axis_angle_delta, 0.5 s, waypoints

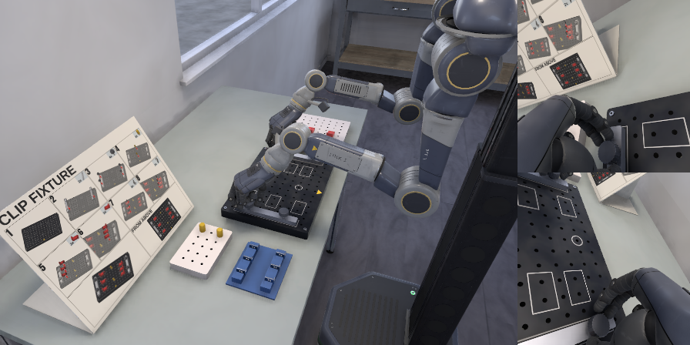R 487 -65 36, 0 -1 -100, 70 71 -1, 29, tips 15 25 124, 24 68 125, 6 69 125, -10 40 65, -22 40 57. L 488 236 35, 0 0 -100, -90 -44 0, 29, tips 15 -25 124, 24 -69 125, 7 -69 125, -10 -40 66, -22 -40 58. Base. Camera 196 962 709, 28 -76 -59, -94 -35 1

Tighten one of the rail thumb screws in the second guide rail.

right position: 0.0 0.0 0.0; rotation: 0.01 0.00 1.00 57.5; gripper: 2.4; thumb: 0.0 0.4 0.0; index: 0.0 -0.4 0.0; middle: 0.0 -0.4 0.0; ring: 0.0 0.0 0.1; little: 0.1 -0.1 0.2
left position: 0.0 0.0 0.0; rotation: 0.01 0.00 1.00 58.2; gripper: 2.2; thumb: 0.0 -0.6 0.0; index: 0.0 0.5 0.0; middle: 0.0 0.5 0.0; ring: 0.0 0.0 0.0; little: 0.0 0.0 0.1
